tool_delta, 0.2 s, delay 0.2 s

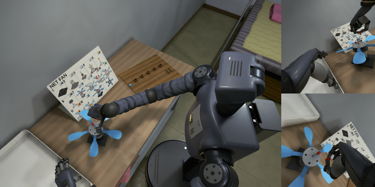R -201 907 445, 3 99 14, -94 -2 34, 2, tips 18 34 106, 19 57 108, 7 45 62, -10 43 56, -22 42 51. L -293 937 182, -10 82 56, 60 50 -62, 96, tips 15 12 123, 21 -106 124, 4 -106 125, -13 -107 122, -28 -104 102. Base. Camera 1088, 4 82 57, 100 -5 0

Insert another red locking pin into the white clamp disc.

R557527521501501512498t501503499i501495498m500500500r500500500l500500500 L500500500500500500500 B500500500
